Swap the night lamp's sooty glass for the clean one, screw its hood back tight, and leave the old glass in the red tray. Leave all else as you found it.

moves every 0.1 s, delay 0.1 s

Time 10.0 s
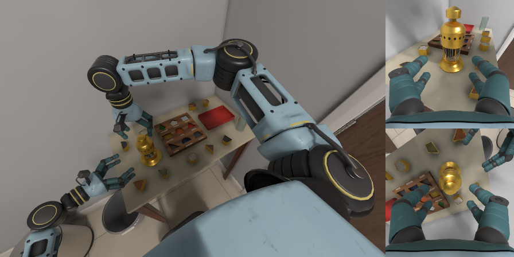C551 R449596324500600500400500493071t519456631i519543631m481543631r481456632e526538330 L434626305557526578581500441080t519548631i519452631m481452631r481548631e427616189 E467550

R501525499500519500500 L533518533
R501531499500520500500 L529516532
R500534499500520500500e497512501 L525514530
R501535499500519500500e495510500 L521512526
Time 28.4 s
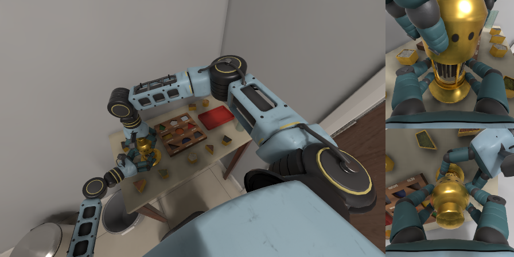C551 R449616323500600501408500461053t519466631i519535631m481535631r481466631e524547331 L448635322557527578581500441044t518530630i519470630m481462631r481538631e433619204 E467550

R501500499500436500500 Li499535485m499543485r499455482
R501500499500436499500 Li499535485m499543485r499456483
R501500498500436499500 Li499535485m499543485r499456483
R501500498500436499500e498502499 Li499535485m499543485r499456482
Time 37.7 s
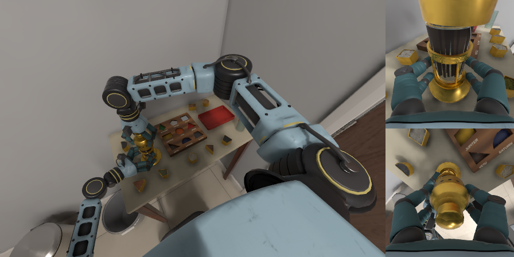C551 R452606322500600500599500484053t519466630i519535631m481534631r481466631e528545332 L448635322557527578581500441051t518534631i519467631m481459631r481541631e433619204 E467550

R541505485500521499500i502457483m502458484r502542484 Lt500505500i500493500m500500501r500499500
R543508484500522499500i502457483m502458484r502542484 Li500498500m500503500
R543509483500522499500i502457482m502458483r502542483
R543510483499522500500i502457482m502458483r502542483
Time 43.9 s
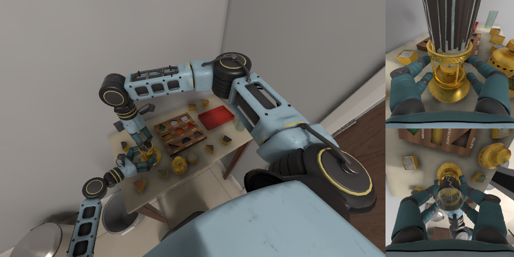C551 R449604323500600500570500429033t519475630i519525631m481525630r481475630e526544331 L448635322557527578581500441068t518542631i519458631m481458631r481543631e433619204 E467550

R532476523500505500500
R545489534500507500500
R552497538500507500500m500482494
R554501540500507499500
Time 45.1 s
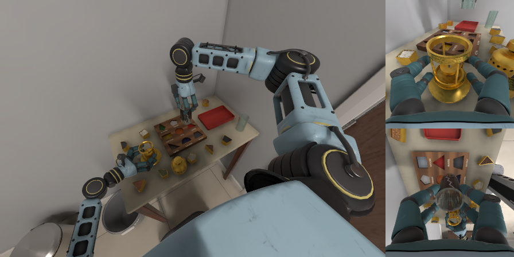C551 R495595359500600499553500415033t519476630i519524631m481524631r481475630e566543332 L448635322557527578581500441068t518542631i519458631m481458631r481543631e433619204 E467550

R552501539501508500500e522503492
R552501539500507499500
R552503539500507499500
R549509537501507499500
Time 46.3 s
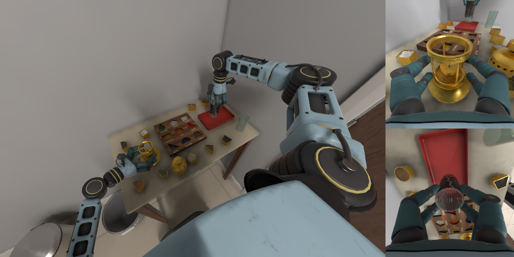C551 R531615387500600500537500407032t519476630i519524631m481524631r481475630e578551327 L448635322557527578581500441068t518542631i519458631m481458631r481543631e432619204 E467550

hold
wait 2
R499499498
R498499498
hold
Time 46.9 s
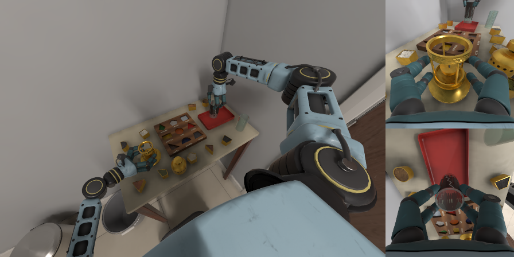C551 R531615387500600500537500407032t519476630i519524631m481524631r481475630e578551327 L448635322557527578581500441068t518542631i519458631m481458631r481543631e432619204 E467550

hold
Ri501481494m501481493r501519494
hold
Rt499511497i501481494m501482494r501518494
R500504498
R500514498e498502502
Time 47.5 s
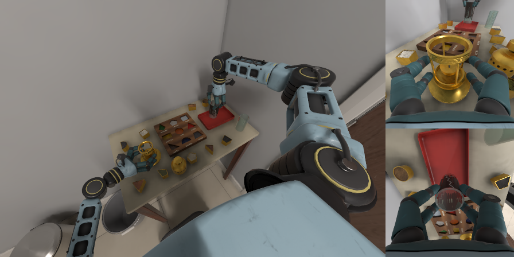C551 R530615387500600500537500407033t519476630i519524631m481524631r481475630e578551328 L448635322557527578581500441068t518542631i519458631m481458631r481543631e432619204 E467550

R500522498e496503503
R500524499
R500518499
R499510498500498500500
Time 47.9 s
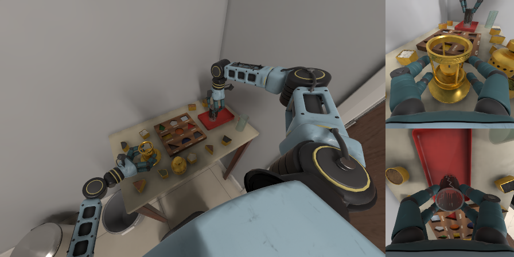C551 R530623387500600500537500407033t518476630i519524631m481524631r481475630e577553328 L448635322557527578581500441068t518542631i519458631m481458631r481543631e433619204 E467550

Rt500506499i501490498m501490498r501510498
R499500498501500500500t500501500i500501500m500501500r500499500
Rt500498500i500502500m500502500r500498500
R500500499500500500500t500496500i500504500m500504500r500496500
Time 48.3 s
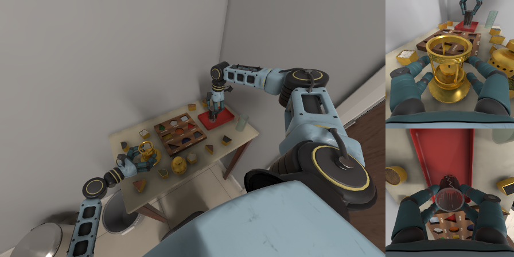C551 R530625387500600500538500408035t518475631i519526631m481526631r481474631e577553328 L448635322557527578581500441068t518542631i519458631m481458631r481543631e432619204 E467550

Rt500489500i500510500m500511500r500490500
R500499499500499500500t500488500i500512500m500513500r500488500
Rt500492500i500509500m500509500r500492500
Rm500504500
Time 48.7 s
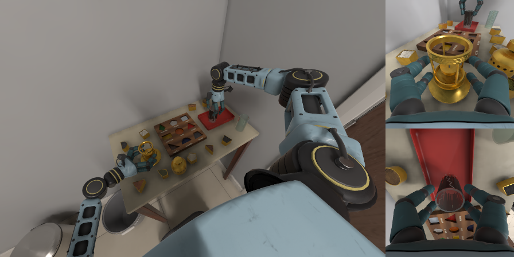C551 R530625387500600500539500408058t518463631i519537631m481537631r481463631e577553328 L448635322557527578581500441068t518542631i519458631m481458631r481543631e433619204 E467550

hold
hold
R499489498
R501478498
R508466495500504500500
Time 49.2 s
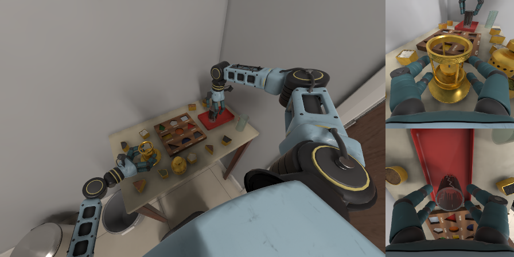C551 R530623387500600500539500408060t518462631i519538631m481538631r481463631e577553328 L448635322557527578581500441068t518542631i519458631m481458631r481543631e433619204 E467550

R518463491500508500500
R530471486500514500500
R540483481500519499500
R546492479499522499500
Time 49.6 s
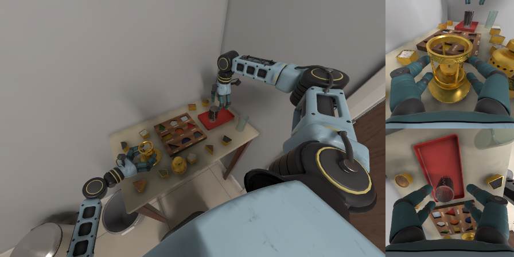C551 R539612383500600501525501403060t518462631i519538631m481538631r481463631e587551323 L448635322557527578581500441068t518542631i519458631m481458631r481543631e433619204 E467550

R547496478499523500500
R547497478499523500500
R547497478500523500500
R547496479500522499500
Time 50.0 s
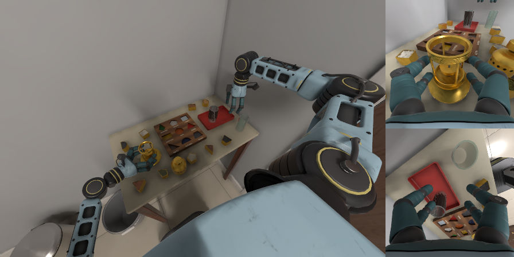C551 R556611376499600500497500400060t518462631i519538631m481538631r481463631e599552312 L448635322557527578581500441068t518542631i519458631m481458631r481543631e432619204 E467550

R544497480500520500500
R532504485499515500500
R519511490499510500500
R508511495
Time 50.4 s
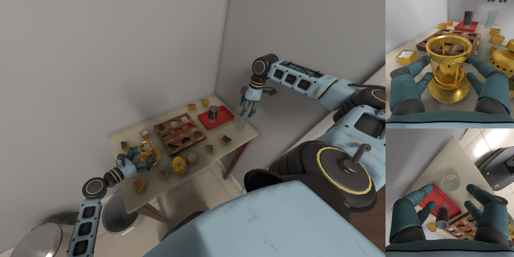C551 R567611372499600501479500402060t518462631i519538631m481538631r481463631e604553305 L447635322557527578581500441068t518542631i519458631m481458631r481543631e432619204 E467550

hold
hold
hold
R501506498
R502514499
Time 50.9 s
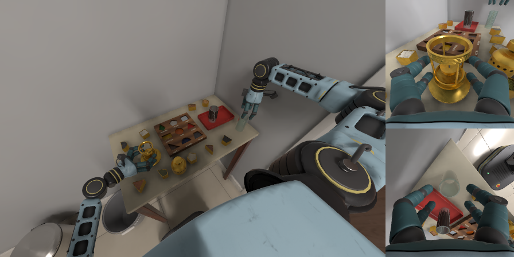C551 R569614371500600500476500403060t518462631i519538631m481538631r481463631e605553303 L447635322557527578581500441068t518542631i519458631m481458631r481543631e432619204 E467550

R502522499
R501525499
R501523499
R500518498
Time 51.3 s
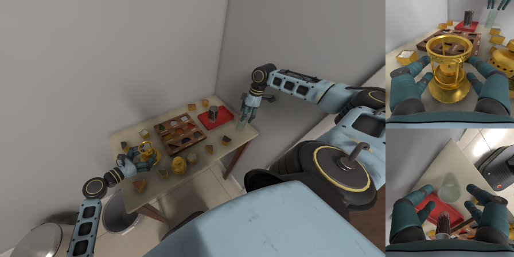C551 R570620371500600500476500403060t518462631i519538631m481538631r481463631e605553304 L447635322557527578581500441068t518542631i519458631m481458631r481543631e432619204 E467550

R500511498
hold
hold
Rt500506500i500494500m500494500r500506500
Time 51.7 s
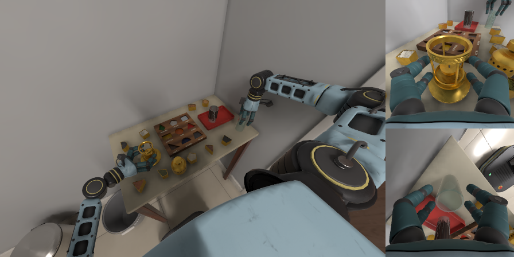C551 R570626371500600500476500403060t518462631i519538631m481538631r481463631e605554304 L447635322557527578581500441068t518542631i519458631m481458631r481543631e432619204 E467550

Rt500512500i500488500m500488500r500512500
Rt500512500i500488500m500488500r500512500
Rt500510500i500489500m500489500r500511500
Rt500503500i500495499m500495499r500505499
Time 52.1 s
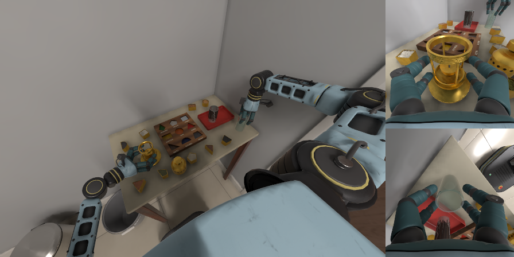C551 R570626371500600500476500403041t518472631i519529631m481529631r481471631e605554304 L447635322557527578581500441068t518542631i519458631m481458631r481543631e432619204 E467550

Rt500505498i500490497m500489497r500511497
Rt500506498i500489497m500487496r500513496
hold
hold
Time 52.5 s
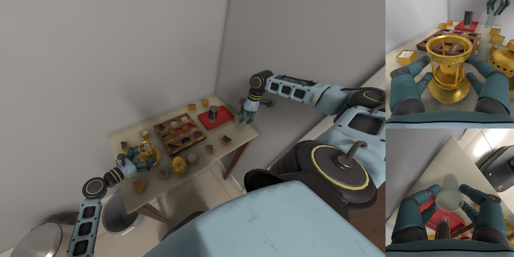C551 R570626371500600500476500403032t519476630i519525630m481526631r481474631e605554304 L447635322557527578581500441068t518542631i519458631m481458631r481543631e432619204 E467550

R499489499
R499477499
R500461499e501501496
R499448498e501501497
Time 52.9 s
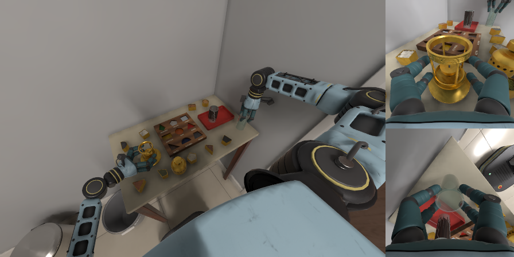C551 R570621371500600500476500403032t519476630i519525630m481526631r481474631e605553304 L447635322557527578581500441068t518542631i519458631m481458631r481543631e432619204 E467550

R496440497t500506498i500488497m500486496r500515496e499500500
R489439494t500508498i500486496m500484495r500517495e498497503
R473451488t500509497i500485495m500483494r500518494e495496508
R457466482m500483495
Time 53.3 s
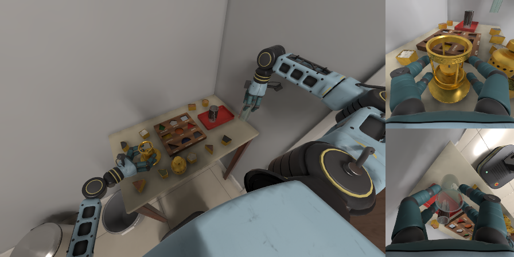C551 R567601370499600500476500403031t519477630i519524630m481526631r481474631e605553303 L447635322557527578581500441068t518542631i519458631m481458631r481543631e432619204 E467550

R445482478t500508498
R439492475
R438497474
R437499474499499500500
